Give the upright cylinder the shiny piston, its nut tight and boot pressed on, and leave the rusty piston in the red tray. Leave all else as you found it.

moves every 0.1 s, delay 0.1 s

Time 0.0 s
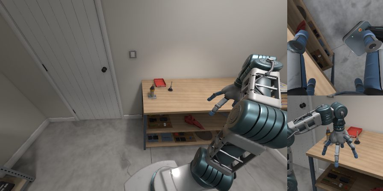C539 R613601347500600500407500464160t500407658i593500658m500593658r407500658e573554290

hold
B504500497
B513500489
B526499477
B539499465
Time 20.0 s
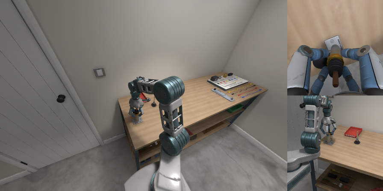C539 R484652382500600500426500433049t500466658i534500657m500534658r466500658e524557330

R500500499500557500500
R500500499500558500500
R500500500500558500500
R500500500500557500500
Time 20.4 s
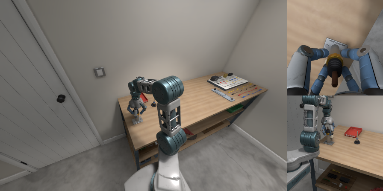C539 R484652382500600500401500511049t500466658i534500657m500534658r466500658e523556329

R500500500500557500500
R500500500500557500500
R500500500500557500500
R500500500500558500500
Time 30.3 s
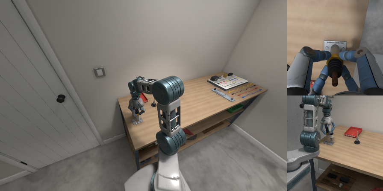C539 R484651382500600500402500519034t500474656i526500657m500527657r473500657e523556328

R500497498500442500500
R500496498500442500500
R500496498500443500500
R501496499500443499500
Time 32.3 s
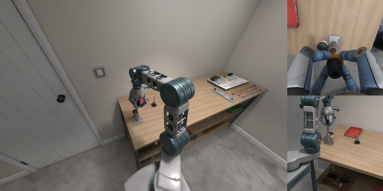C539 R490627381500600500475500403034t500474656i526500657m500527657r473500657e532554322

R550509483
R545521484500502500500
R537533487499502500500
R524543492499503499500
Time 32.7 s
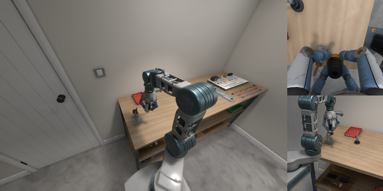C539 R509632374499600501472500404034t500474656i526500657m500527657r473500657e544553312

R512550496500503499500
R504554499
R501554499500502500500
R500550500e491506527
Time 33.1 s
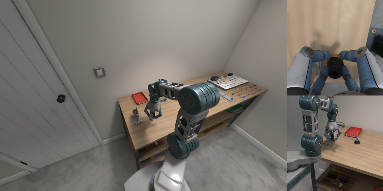C539 R517652372500600500468500405034t500474656i526500657m500527657r473500657e544553315

R500545500
R500533500
R500522500
R499514501501501500500
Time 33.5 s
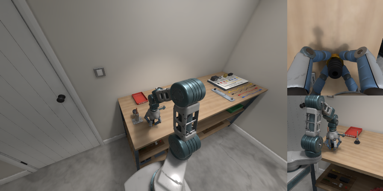C539 R517671372500600499467499406034t500474656i526500657m500527657r473500657e540556325

R500510500
R500505500
hold
hold
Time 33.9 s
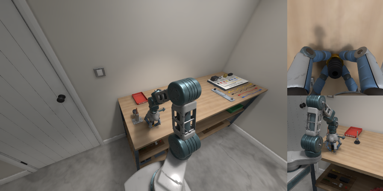C539 R517675372500600500466500406034t500474656i526500657m500526657r473500657e539557328

R500501500t500513494i478500489m499477489r523500489
R500500500t500499500i499500500m500499500r499500500
R500499500t500498500i502500500m500502500r498500500
Rt500496500i504500500m500504500r496500500
Ri504500500m500504500r497500500
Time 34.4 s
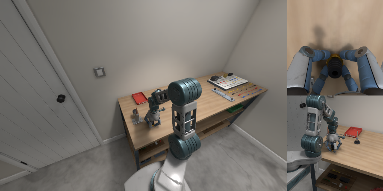C539 R517674372500600500466500406039t500471657i529500657m500529657r471500657e539557328

hold
R500499500t500498500i503500500m500503500r498500500
R500494500500499500500t500498501r498500500
R500486500t500498501i502500500m500502500r498500500
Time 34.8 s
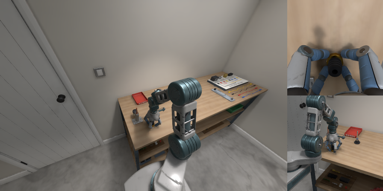C539 R517674372500600500466500406046t500468656i532500657m500532657r468500657e539557328

R500473500500498500500t500498501r498500500
R500462500500498500500
R500454500500497500500i501500500m500501500
R500450500500497500500t500505500i496500500m500495500r504500500
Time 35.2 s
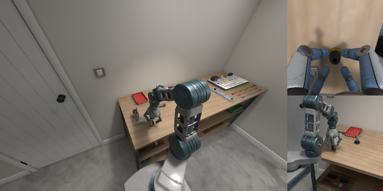C539 R517662372500600500469500405049t500466657i534500657m500534657r466500657e542555321

R499448500499497500500m500495500
R497448501499496500500t500505500i496500500r504500500
R489451504499496500500t500505500i496500500m500495500r504500500
R479457507499496500500t500504500i496500500m500495500r504500500
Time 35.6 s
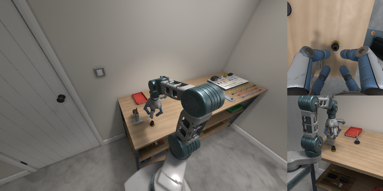C539 R516640372500600501474500403039t500471657i530500657m500529657r470500657e547553311

R466469512499496499500i496500500r504500500
R457481515500496499500t500503499i496500499m500496499r504500499
R451491517500496500500t500511495i484500493m500485493r516500493
R451497516500496500500t500503498i495500498m500495498r504500498
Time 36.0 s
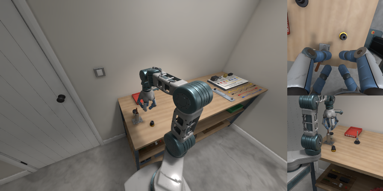C539 R501628377500600500479500402030t500476657i525500657m500524657r475500657e541553315

R458510514t500507497i489500495m500488495r511500495
R467522511500498500500t500494503i507500504m500508504r493500504
R482529506
R494529502t500499503i504500504m500503504r497500504
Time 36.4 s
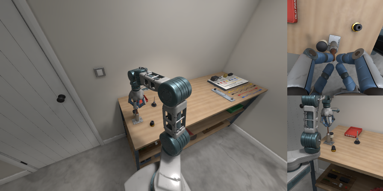C539 R485634382501600499483499401019t500479656i519500655m500518655r481500655e529555325

R500524500501500501500i499500502
R501517500t500504500i496500500r504500500
R501509500t500505500i495500500m500495500r505500500
Rt500505500i495500500m500495500
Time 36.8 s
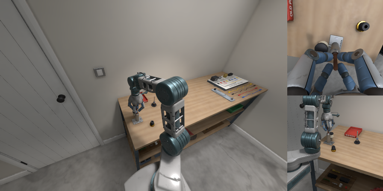C539 R484643382500600500483500401019t500480657i520500657m500519657r480500657e526556328

Rt500505500i495500500m500495500r504500500
R500500500t500505500i495500500m500495500r505500500
Rt500505500i495500500m500495500
Rt500505500i495500500m500499500r505500500
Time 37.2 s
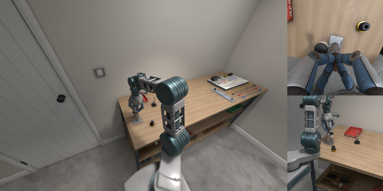C539 R484643382500600500483500401008t500487658i514500657m500514658r485500657e526556328

Rt500500499i499500500r505500500
Rt500502499i498500499m500496498r501500499
Rt500512493i482500489m500480489r516500490
R500501500t500521487i470500479m500468479r528500480
R500499500t500521487i469500479m500468478r529500480
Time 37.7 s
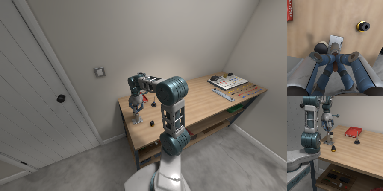C539 R484643382500600500483500401005t500488657i512500658m500513658r488500657e526556328

R500493500i471500480
R500485500
R500474500t500522486i468500476m500466475r531500477
R500468499t500525483i464500472m500462470r535500473
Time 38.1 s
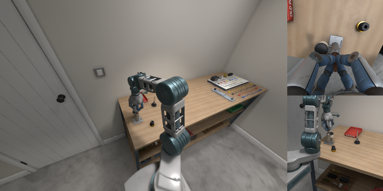C539 R485641382500600500483500401003t500489657i511500657m500512658r489500657e527556327

R500464500501500501500t500527481i461500468m500459466r538500469
R500460503502501501500
R501466518505502503500r537500469
R502480534508503504500
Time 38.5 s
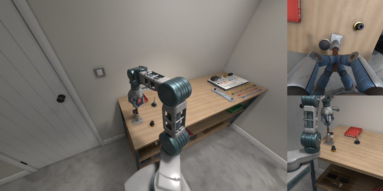C539 R484627383499600502483501401003t500490656i511500657m500511657r489500656e528555324

R502502548508503505500
R502511553508502505500
R502513554509502505500
R502512555509503505500
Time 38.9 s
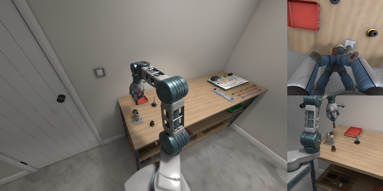C539 R485624401492599512479510403003t500490656i511500657m500511657r489500656e527557331

R502512554509503505500
R502513555509503505500
R501515554509502505500
R501518553509502505500e499520530
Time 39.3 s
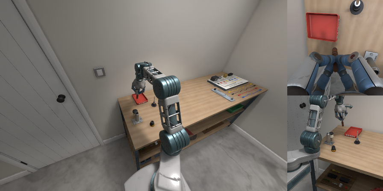C539 R485629424486596524474520406003t500490656i511500657m500511657r489500656e524562343

R501523552509503505500e500523529
R502527549509503505500
R502530545509503505500
R501529540508502504500
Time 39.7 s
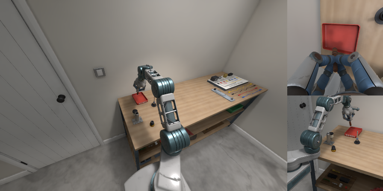C539 R485638446481592536469529409003t500490656i511500657m500511657r489500656e523572355

R501523529506502503500
R500516518505501503500
R500508508
hold
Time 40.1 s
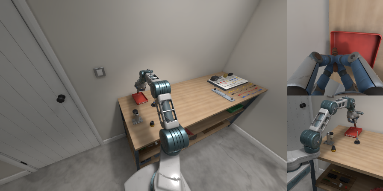C539 R485647459478587543465535413003t500490656i511500657m500511657r489500656e522579363

hold
hold
R499506499500501500500t500524484i464500471m500462469r535500472
R499512500t500519488i470500479m501469477r528500480
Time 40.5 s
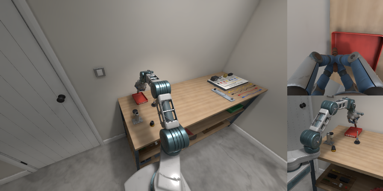C539 R485648460477587545465535413003t500490656i511500657m500511657r489500656e523580363

R499518500500501500500t500515492i477500485m501475484r522500486
R500520499500501500500t500512494i481500488m501479487r518500489
R502518496498501499500t500510495i483500490m501481489r515500491
R503515492496500498500t500509496i485500492m501484491r513500493
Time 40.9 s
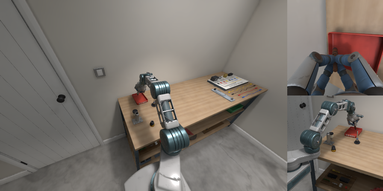C539 R485654460478587545464535414004t500489657i511500657m500512657r489500657e522581364

R504514489494500497500t500508496i487500493m501485492r512500493
R506515486491500496500i488500493m501486492r511500494
R506519487490500495500t500507497i488500494m501487493r509500495
R505521490490500495500t500506498i488500494m501487493
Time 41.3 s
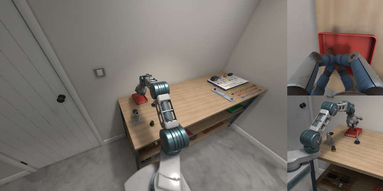C539 R487660455481591538465530411005t500489657i512500658m500513658r489500656e521582365

R504520492491500496500i488500494m501486493r508500497
R502518494492500496500t500504498i490500495m501489494r505500497
R501516496493500497500t500501499i496500498m500495497r502500499
R501514498494500497500t500499500i499500499m500499499r499500500
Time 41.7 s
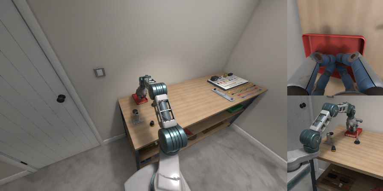C539 R489667452487595527466521408008t500489657i515500659m500516660r488500656e519586368

R501510499t500497500i501500499m500500499r497500501
R500505499498500499500t500495500i502500498m500502498r495500500
R500501499t500485500i510500498m500510497r484500501
R500501500i511500497m500510497r487500501
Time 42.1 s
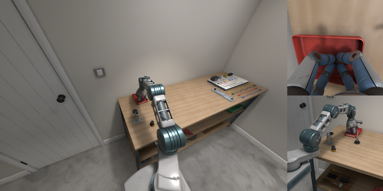C539 R489672451489597522467517407014t500486657i518500659m500519660r486500656e517590370

Rt500491500i508500498m500507498r492500501
Rt500498500i502500499m500501499
Rm500499500
Ri498500501m500498500
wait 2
R501493499
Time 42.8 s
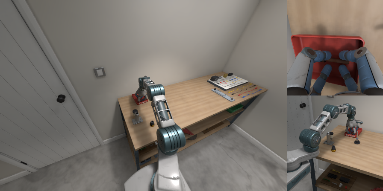C539 R489672451489597522467517407033t500474657i526500657m500526657r474500657e517590370

R502485497
R504472494
R507462491
R514455489497505499500
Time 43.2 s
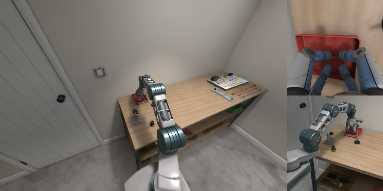C539 R490666449489597522467517407033t500474657i526500658m500526657r474500657e518586368

R522455488494510499500
R528457488492512498500
R532461487491513498500
R538469484491514498500
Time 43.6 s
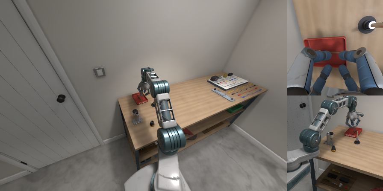C539 R499647445493598517457512411032t500474657i526500658m500526657r474500657e521579364

R543479482491514498500
R545491481491513498500
R542499482492512498500
R531503487494509498500
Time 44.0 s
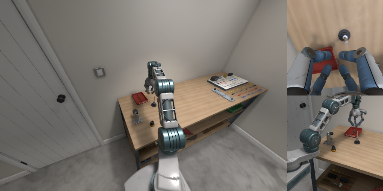C539 R515638438498600506440503420032t500474657i526500658m500526657r474500657e528576363

R520502492497505499500
R509502496498502499500
hold
hold
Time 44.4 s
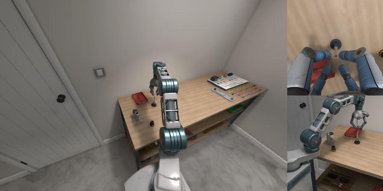C539 R525639433500600500433500426032t500474657i526500658m500526657r474500657e532575361

R499500500500500500500
hold
hold
R500505500
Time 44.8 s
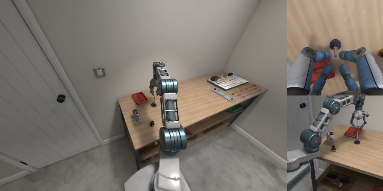C539 R525639433500600500433500426032t500474657i526500658m500526657r474500657e531575362

R499512499
R498522499
R498531499
R499535499
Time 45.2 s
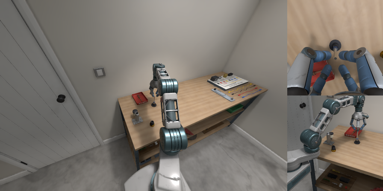C539 R525644433500600500433500426032t500474657i526500658m500526657r474500657e531575362

R500532500
R500523500
R500516500
hold
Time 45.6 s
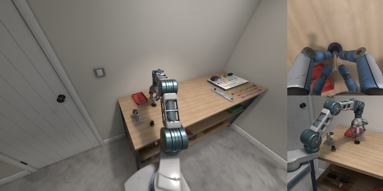C539 R524657433500600500433500426032t500474657i526500658m500526657r474500657e532577363

R500502500
hold
hold
Rt500504500i495500500m500496500r505500500
hold
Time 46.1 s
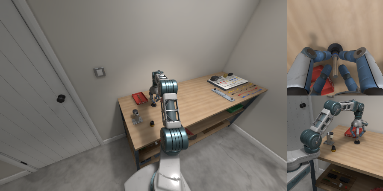C539 R524659433500600500433500426032t500474657i526500658m500526657r474500657e532577363

Rt500505500i495500500r505500500
Rt500505500i495500500m500496500r505500500
Rt500504500i495500500m500496500r505500500
Rt500505500i495500500r505500500
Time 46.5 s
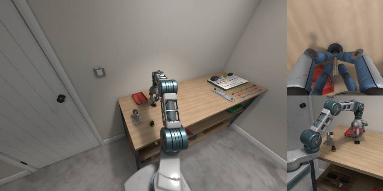C539 R524659433500600500433500426023t500480657i520500658m500522657r480500657e532577363

Rt500505500i495500500m500496500r505500500
Rt500505500i495500500m500496501r505500500
Rt500505500i495500500m500496501r505500500
Rt500505500i494500500m500496500r505500500
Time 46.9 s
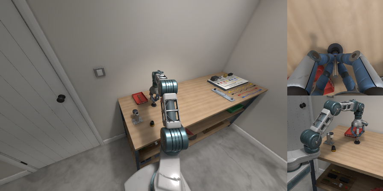C539 R524659433500600500433500426013t500486657i514500658m500517657r486500658e532577363

Rt500501500i499500500m500494500r500500499
Rt500499500i500500499m500494500r500500499
Rt500507496i488500494m500491495r511500494
Rt500518489i472500482m500477484r527500483
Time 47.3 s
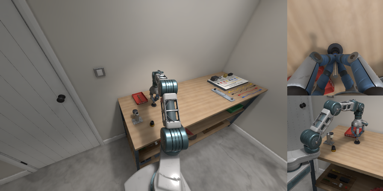C539 R524659433500600500433500426007t500487658i514500659m500513659r486500658e532577363

Rt500528482i460500470m500465471r539500471
Rt500528480i459500466m500462468r541500467
hold
Rt500527481r540500468
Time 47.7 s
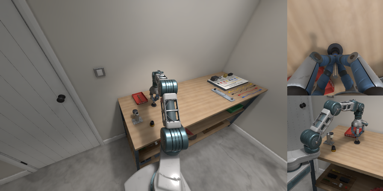C539 R524659433500600500433500426003t500490657i511500658m500512657r489500657e532577363

hold
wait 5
R500494500
R500486500
R500475500500499500500
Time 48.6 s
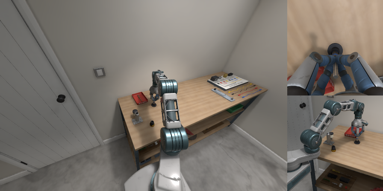C539 R524657433500600500433500426003t500490656i511500658m500512657r489500657e532577363

R500465499500498500500
R497457496500495500500e502493493
R493453491500493500500
R486458482500492500500
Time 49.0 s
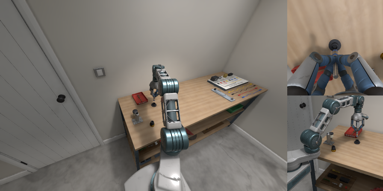C539 R524642432500600500437500422003t500490656i511500658m500512657r489500657e532575361

R477466473500492500500
R471479465499492500500
R469489461499493500500i459499466m500462468r539499468
R468496460499494500500
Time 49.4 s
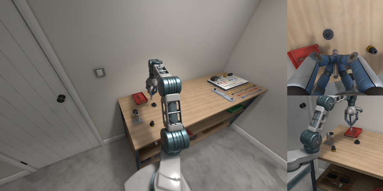C539 R514630420500600500446500416003t500490656i511500658m500512657r489500657e530566351

R467498460499494500500
R467498460500493500500
R467498460500493500500i459499466r539499468
R467498459499494500500i459499466r539499468
